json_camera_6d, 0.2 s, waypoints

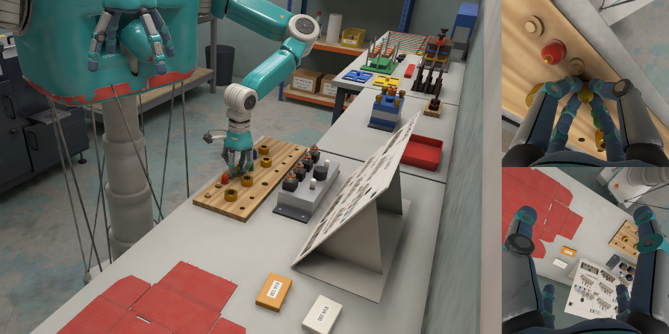R -193 -182 676, -6 86 50, 68 -33 65, 126, tips 0 -73 123, 72 0 123, 0 72 123, -72 0 123. L -40 5 1181, -6 87 50, -90 -27 36, 16, tips 0 15 124, 14 0 125, 0 -14 125, -14 0 125. Base. Camera 1434, 6 -86 -50
{"right": {"position": [-0.193, -0.182, 0.676], "rotation": [-0.732, -0.379, 0.567, 0.679, -0.334, 0.653], "gripper": 0.126, "thumb": [0.000, -0.073, 0.123], "index": [0.072, 0.000, 0.123], "middle": [0.000, 0.072, 0.123], "ring": [-0.072, 0.000, 0.123]}, "left": {"position": [-0.040, 0.005, 1.181], "rotation": [-0.441, 0.423, -0.792, -0.896, -0.266, 0.356], "gripper": 0.016, "thumb": [0.000, 0.015, 0.124], "index": [0.014, 0.000, 0.125], "middle": [0.000, -0.014, 0.125], "ring": [-0.014, 0.000, 0.125]}, "base": [0.000, 0.000, 0.000]}

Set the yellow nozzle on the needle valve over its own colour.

{"right": {"position": [-0.192, -0.181, 0.676], "rotation": [-0.732, -0.378, 0.567, 0.679, -0.334, 0.653], "gripper": 0.126, "thumb": [0.000, -0.073, 0.123], "index": [0.072, 0.000, 0.123], "middle": [0.000, 0.072, 0.123], "ring": [-0.072, 0.000, 0.123]}, "left": {"position": [-0.039, 0.006, 1.181], "rotation": [-0.440, 0.423, -0.792, -0.896, -0.266, 0.356], "gripper": 0.000, "thumb": [0.000, 0.005, 0.119], "index": [0.002, 0.000, 0.117], "middle": [0.000, 0.000, 0.117], "ring": [-0.002, 0.000, 0.117]}, "base": [0.000, 0.000, 0.000]}
